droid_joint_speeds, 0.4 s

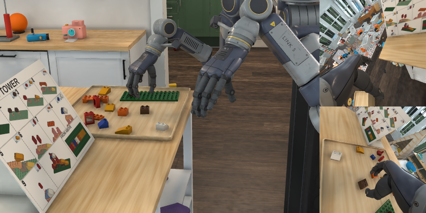R joints 69 25 -65 118 36 -90 -11, 431 -216 84, -1 0 -100, 92 40 -1, 49, tips 15 15 124, 24 78 125, 6 79 125, -10 40 66, -21 39 59. L joints 77 60 -51 131 50 -115 44, 368 345 231, 0 0 -100, -91 -42 -1, 96, tips 15 12 123, 21 -106 124, 4 -106 125, -13 -107 122, -28 -104 102. Torso joints 558. Base. Camera 714 1312 617, -20 -91 -36, -97 23 -4

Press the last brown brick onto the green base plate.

[-0.15, 0.47, 0.13, -0.57, 1.12, -0.14, -1.33, 0.58, 0.000, 0.010, 0.000, 0.000, -0.009, 0.000, 0.000, -0.001, 0.000, -0.002, 0.001, 0.002, -0.001, 0.003, 0.001, 0.00, 0.00, 0.00, 0.00, 0.00, 0.00, 0.00, 0.00, 0.000, 0.000, 0.000, 0.000, 0.000, 0.000, 0.000, 0.000, 0.000, 0.000, 0.000, 0.000, 0.000, 0.000, 0.000, 0.001, 0.000, 0.000, 0.000]
